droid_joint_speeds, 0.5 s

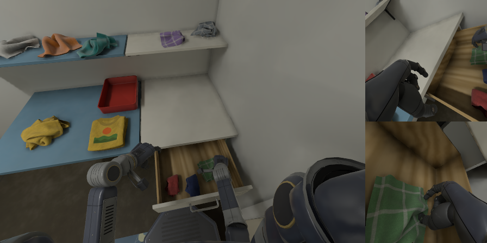R joints 33 -18 -19 81 -32 -28 21, 366 -278 596, -2 -18 -98, 95 -30 4, 11, tips 15 34 125, 21 85 126, 6 34 76, -9 33 67, -20 33 62. L joints 6 -14 -13 123 23 -70 -34, 370 69 843, 14 -11 -98, -76 63 -18, 42, tips 12 -8 125, 21 -88 125, 6 -44 68, -10 -41 61, -21 -40 55. Torso joints 571. Base. Head -10 52. Camera 105 -22 1426, 61 -10 -79, -17 -98 -1

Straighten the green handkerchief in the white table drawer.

[0.03, 0.03, -0.04, -0.04, -0.04, -0.04, 0.08, 0.88, 0.000, 0.000, 0.000, 0.000, 0.000, 0.000, 0.000, 0.000, 0.000, 0.000, 0.000, 0.000, 0.000, 0.000, 0.000, 0.00, 0.00, 0.00, 0.00, 0.00, 0.00, 0.00, 0.56, 0.000, 0.000, 0.000, 0.000, 0.000, 0.000, 0.000, 0.000, 0.000, 0.000, 0.000, 0.000, 0.000, 0.000, 0.000, 0.000, 0.000, 0.000, 0.000, 0.00, 0.00]
